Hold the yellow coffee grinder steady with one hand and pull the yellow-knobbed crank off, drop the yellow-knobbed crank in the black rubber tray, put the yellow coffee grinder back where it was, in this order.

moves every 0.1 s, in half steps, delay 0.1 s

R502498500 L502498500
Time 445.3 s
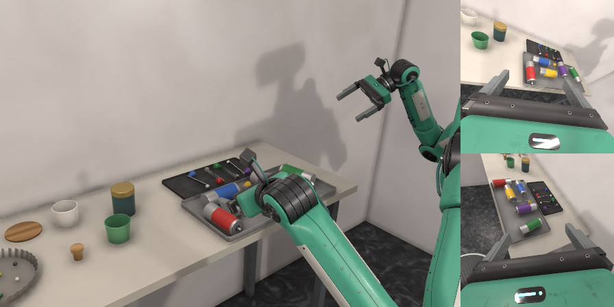C525 R602605580417555488466468588110e700649607 L512614452468539586585471544110e589652367

B500503500
B500511499
B500522498
B499534498
B499544497
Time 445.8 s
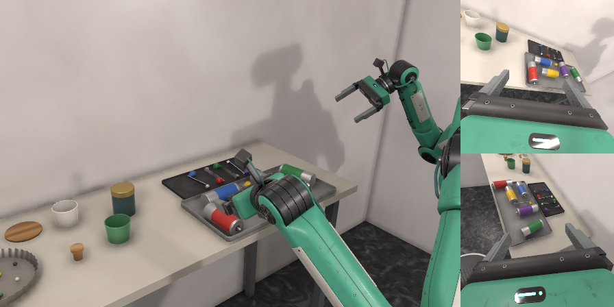C525 R598605574417555488467468589110e695649600 L507613446468539586585471544110e584652360

B499551496
B499558496
B499563495
B499566495
B499567495
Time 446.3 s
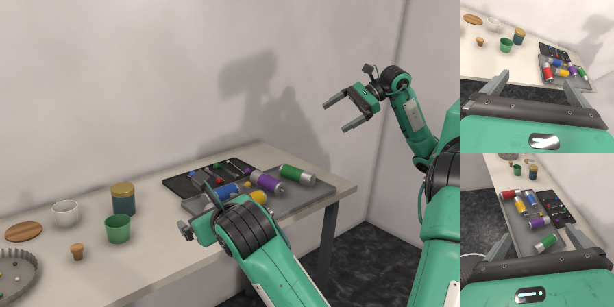C525 R583605552417555490468468589110e683649579 L490614426470539587586471543110e568652341

B499566495
B499563495
B499558496
B500551497
B500543497
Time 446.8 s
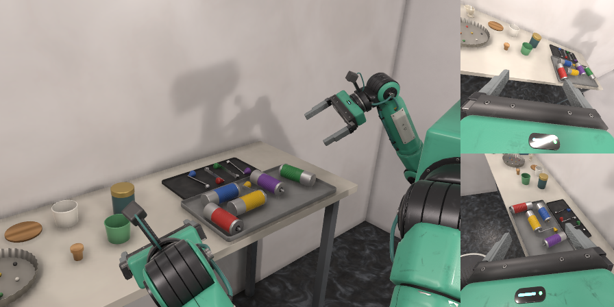C525 R564605526417555491469468590110e665649552 L469614401471539588586470541110e546652316

B499533497
B499522498
B500511499
hold
hold
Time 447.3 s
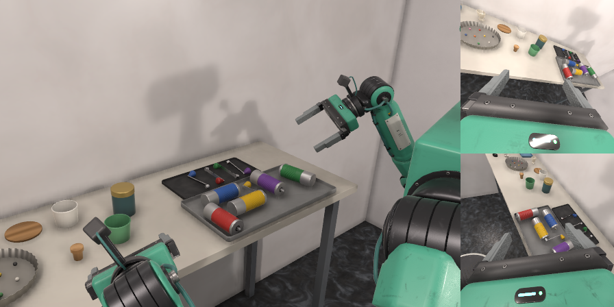C525 R557605516417555492470468590110e657649539 L461614392472539588587471541110e535652304

hold
hold
hold
hold
hold
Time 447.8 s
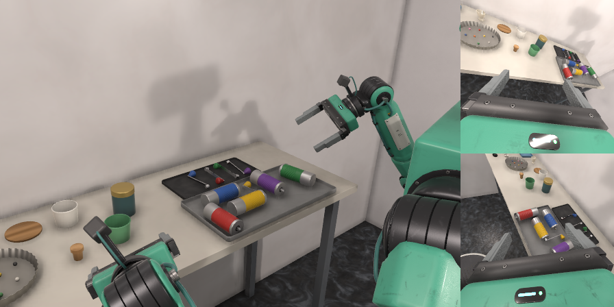C525 R557605517417555492470468590110e656649539 L461614392472539588586471541110e535652304

R497504505498508498500 L514502528497508503500
R490510510495516495500 L525508558493518506500
R483514514492522493500 L532514581491526508500
R481518516490524492500 L538516594492530510500
R481520518490528490500 L541516598492532510500
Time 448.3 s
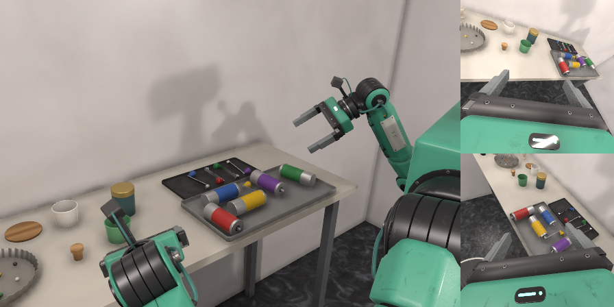C525 R554608519418558500480473594110e653649539 L466616406483542589593476529110e530650305

R481518518490528490500 L541516598490532510500
R481518516490528492500 L541516598490532510500e432480545
R481518516490528492500 L541516598490532510500e433488559
R481520516490528490500e471490506 L539516598490530510500e436494573
R481520518490528490494e481476518 L539516598490530510500e438498585
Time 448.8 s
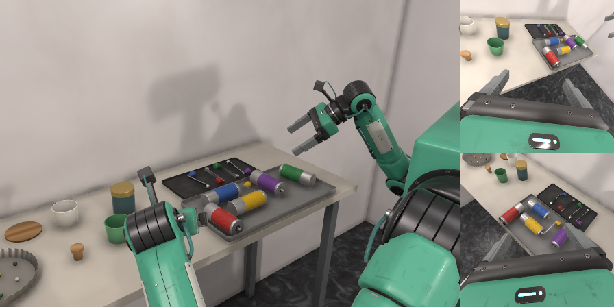C525 R548613524426566514504484599110e645649538 L477621433505550586599487502110e513644315

R481518518490528492500e487470523 L541516598490532510500e445504596
R483518518490528492493e484468522 L539516598490532510497
R483518516490528490500e482468522 L539516598490532510500
R483518516490528490493e479468519 L539516596490532510494
R483520516490528490500e479470517 L538516594492532510500
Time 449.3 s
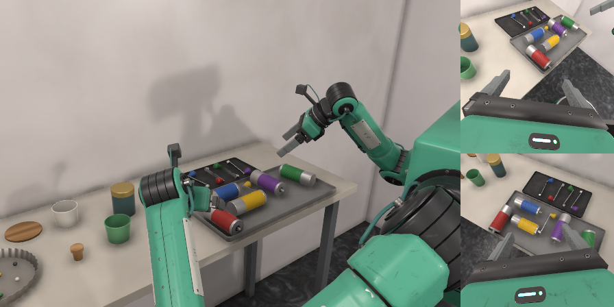C525 R542619529437574525529492595090e640641544 L487627460524560577596495474102e499644340

R483520514488526492493e476472513 L539516596492530510494
R481518514490526492500e474472514 L539516596490530510500
R481518514490528492492e474468514 L536518595490532510495
R481522514490528492500e476470511 L536522591490530510500
R483530516490528490493e477474509 L537528588490528510494
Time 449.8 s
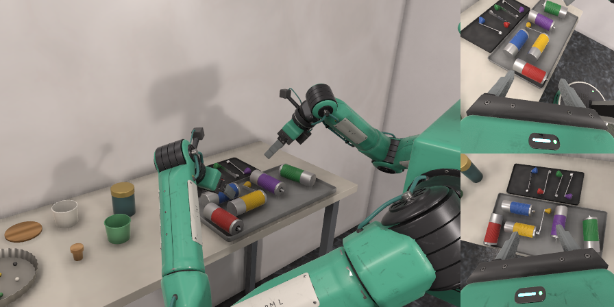C525 R537625533451581532552498585075e633633548 L496632486539569561585499447091e493642371

R481542518490528490500e482474510 L539536586492528510500
R477552519490526492493e486470511 L540546582491526508495
R476562521490526492500e488472511 L539556576491522508500
R478568521490524492493e486488503 L537558568493520508494
R481562518492518493500 L532554557495518507500
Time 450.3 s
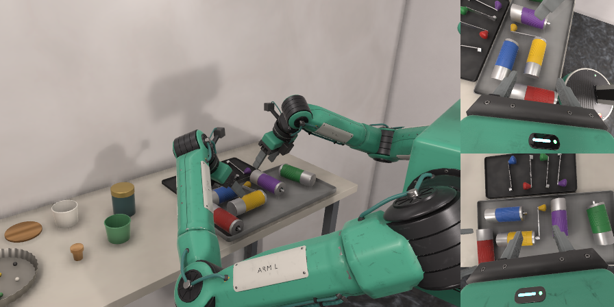C525 R530641540469589534574500568054e628625551 L508647510547577543568500427074e497637401

R486548511495512497500 L525544542497512505500
R493526506 L515524521498506502500
R498508500500502500500
hold
L501498496
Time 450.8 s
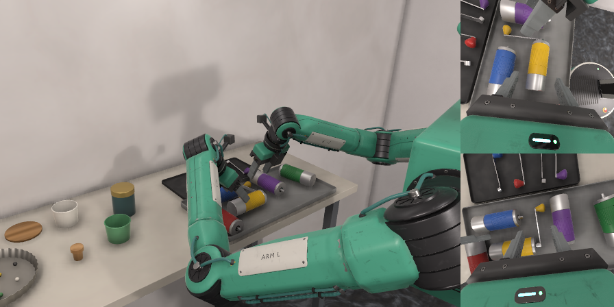C525 R528648542472590534577500563054e627627549 L511653516548579539563500422074e499637407

hold
hold
R501496496
R501494496 L501496496
hold
hold
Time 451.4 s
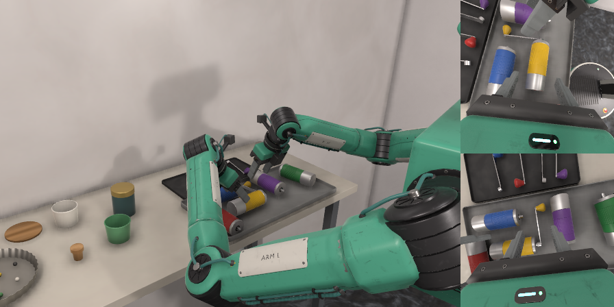C525 R528648542472590534577500563054e627627549 L511653516548579539563500423074e499637406

hold
L509516506500500500496
L519534512500502500494
L526546519
L527546521
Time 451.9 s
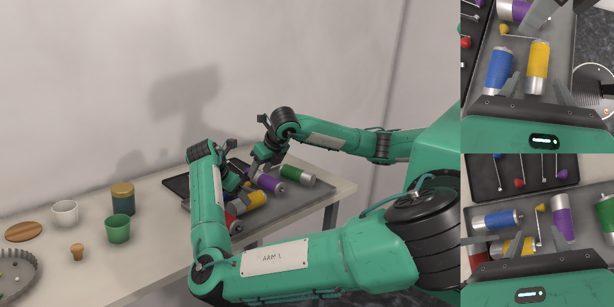C525 R528648542472590534577500563054e627627549 L515659519548579538563500422068e502639408

L524540517
L519528512
L511514506
L504504499
hold
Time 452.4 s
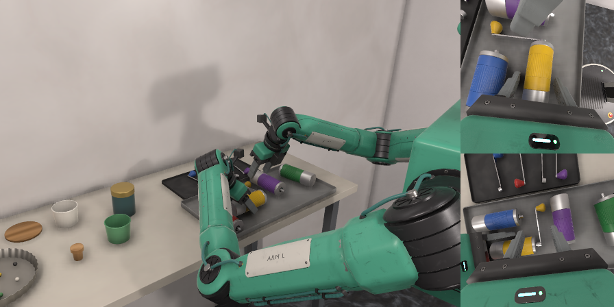C525 R528648542472590534577500563054e627627549 L519666522548579538563500422068e505641410

L502498498500500500460
L502498498500500500460
L502498498502500500460
L500498498502500500460
L499496496500500500490
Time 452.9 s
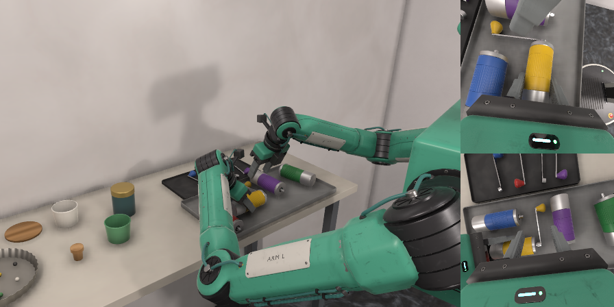C525 R528648542472590534577500563054e627627549 L519666522548579539563500422047e505641410

L494488493500500500490
L492478490500500500490
L490472490
L490472490
L494480493
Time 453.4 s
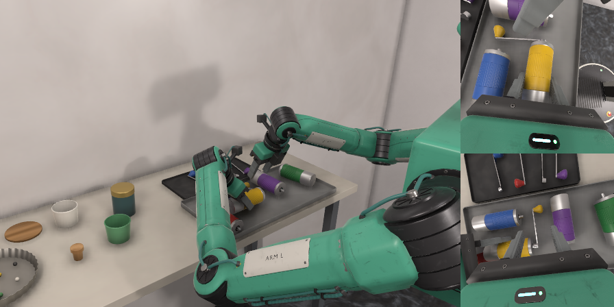C525 R528648542472590534577500563054e627627549 L516662520548579538563500422047e503640409

hold
hold
R493518495500500500473
R485540495502500500468
R481556496
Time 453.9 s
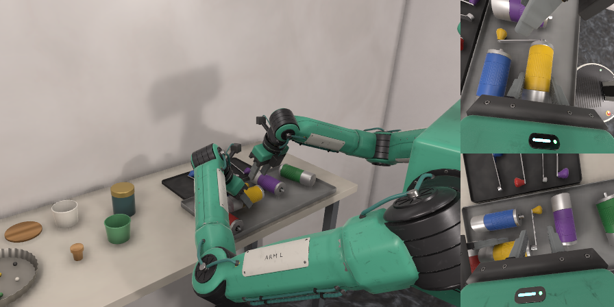C525 R526652541472590534577500563022e626629548 L516661520548579538563500422047e502639409

R480558502
R485548505500502500500
R489536506
R495518503
hold
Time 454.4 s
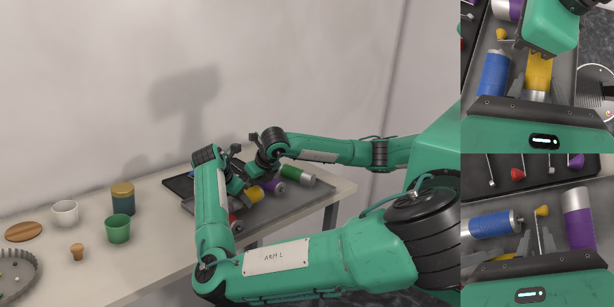C525 R522664543473590534578499563022e625633546 L516661520548579538563500422047e502639409

hold
R502498500500500500478
hold
hold
hold
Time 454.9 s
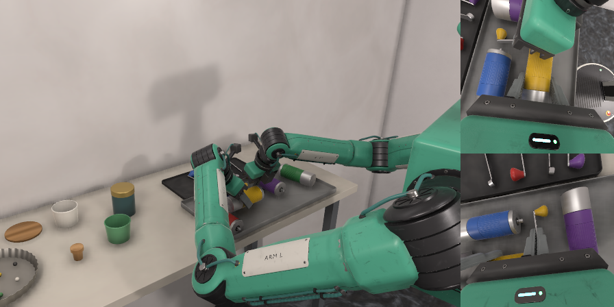C525 R522664543473590534578499563002e625633546 L516661520548579538563500422047e502639409

R500496498502500500500
R500494498507500503500
R500490498510500508500
R500488500515500511500
R500486502517500515500
R506484507520500518500
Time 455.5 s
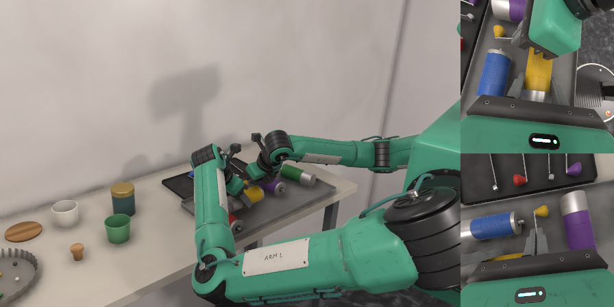C525 R522662544467585542578499563002e627633546 L516661520548579538563500422047e502639409

R510480510523500520500
R520472516522500518500
R524462517517500513500
R519452512509500506500
R509448506
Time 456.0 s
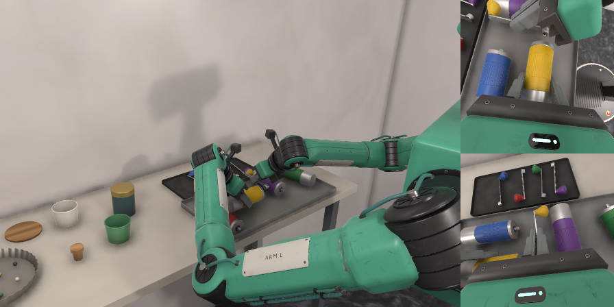C525 R526654548456570556578499563002e636632549 L516661520548579538563500422047e502639409

R502466502
R500486498
hold
R502498498
R498494500 L502492498
R483480514 L499472496e501494506
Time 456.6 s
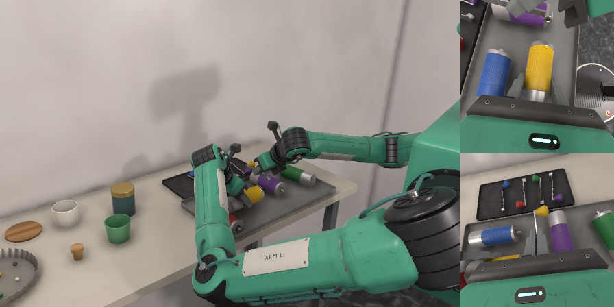C525 R527650548456570556578499563002e635630550 L516661520548579538563500422047e502639409

R459464529 L496448491e495486507
R433464541 L486432481
R413472543498500498500 L475430469
R401482535 L461444451
R395490524498500498500e410464480 L451464435
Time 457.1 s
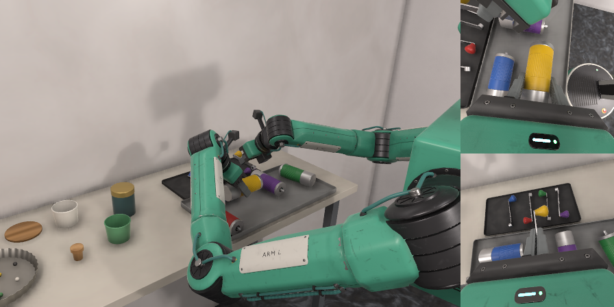C525 R513644557457571555578499563002e624626549 L513649516548579539563500422047e499635408

R391496509e403452476 L446478428
R391496497500498498500e399446468 L447482432
R394504482498498498500e399452456 L455488440
R399514474e401456447 L466490454
R411538476500500500500e412472441 L482492475
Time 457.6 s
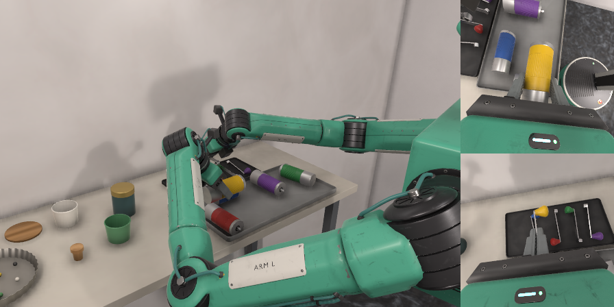C525 R481644559458574553578499563002e594612539 L499643498548579539563500422047e492634392

R426562481500500500500e425494436 L496494491
R450572488e446502446
R472564492e465504460
R491536496
hold
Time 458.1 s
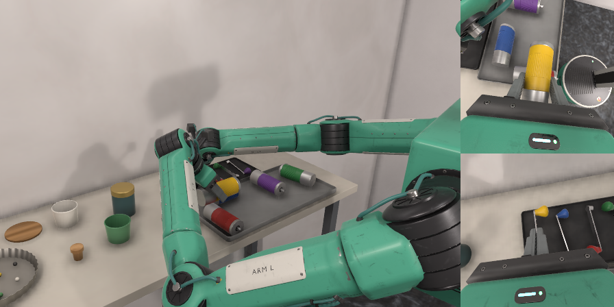C525 R466659556459574553578498563002e582611528 L497642496548579538563500422047e491634391

hold
R502498500
R502498500
hold
hold
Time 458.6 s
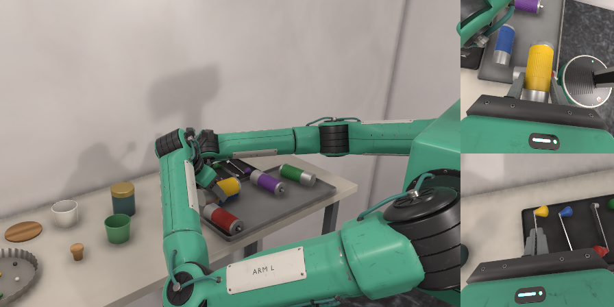C525 R466661555458574553578499563002e582611528 L497642496548579538563500422047e491634391

L504496501
R506496501
hold
hold
hold
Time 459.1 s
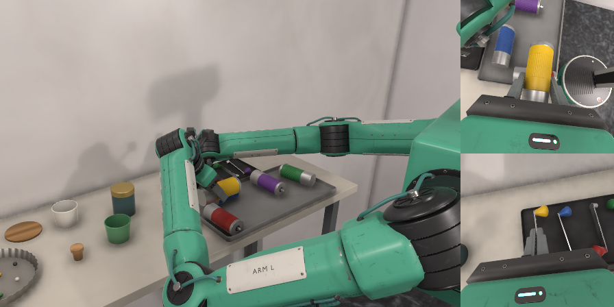C525 R466661556458574553578499563002e582611528 L497642497548579538563500422047e491634391

R504510501
R507524505
R507528505
R505520503500502500519
R504510499
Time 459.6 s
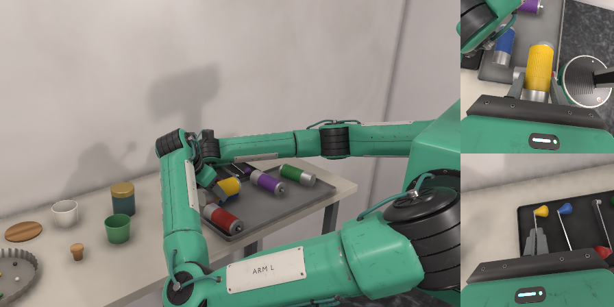C525 R467666557459574553578499563003e582613528 L497642497548579538563500422047e491634391

hold
hold
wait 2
R507468492
R514436489
R527410494
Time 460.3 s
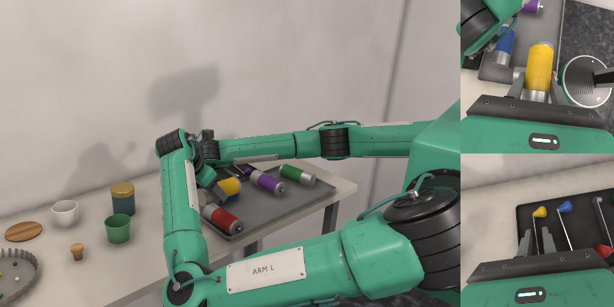C525 R467665556459574553578498562021e583613528 L497642497548579538563500422047e491634391

R540404504 L507496503
R556414523 L521500522
R568430543 L540506545
R578450561 L556508564
R582464570500500500500 L565510574500502502500
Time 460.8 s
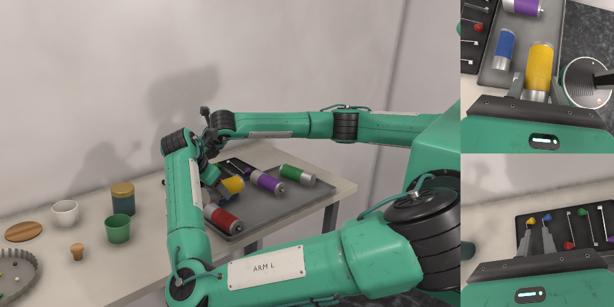C525 R479642559459574553578499562021e594605541 L501643501548579538563500422047e493634395

R585472572 L568514578e536502574
R582474570500500502500 L564524572500500502500
R573476562 L550550553
R558480551 L529572533
R532488528 L513576512
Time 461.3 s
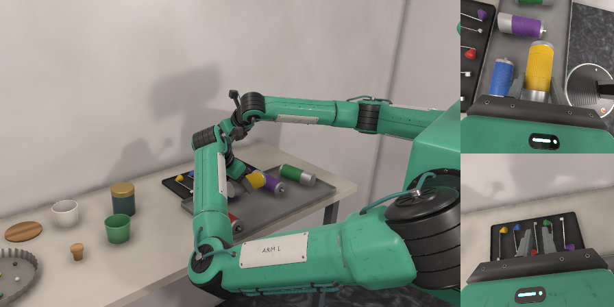C525 R500635578458573553578499563021e616602554 L518651520547580537562500422047e501635411

L502562500
L499542494
L499524494
L502510498
hold
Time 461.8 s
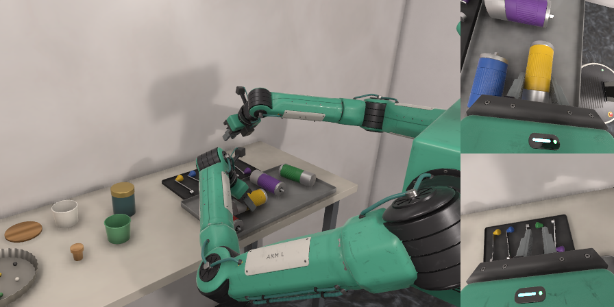C525 R504634582458573553578499563021e620602556 L519666522547580538562500422047e505641411

hold
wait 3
R499498496
hold
hold
hold
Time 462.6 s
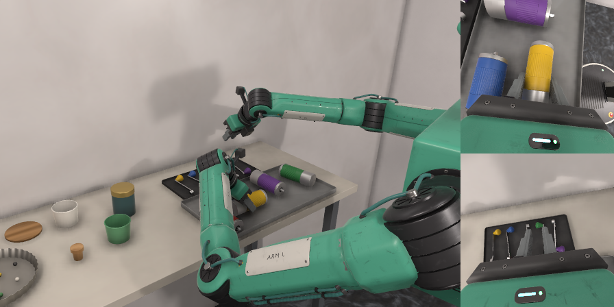C525 R504634582458573553578499563021e619602556 L519666522548579538562500422047e505641411

L500498498500500500520
hold
hold
hold
L496488493
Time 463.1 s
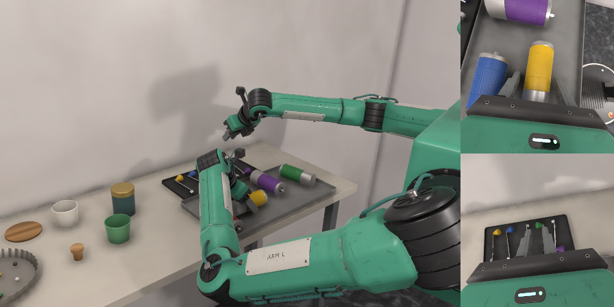C525 R504634582458573553578499563021e620602556 L519666522548579538562500422067e505641411

L486470484
L475448477e485484495
L470434474e481478496
L474424475e477470499
L477418480e476464503
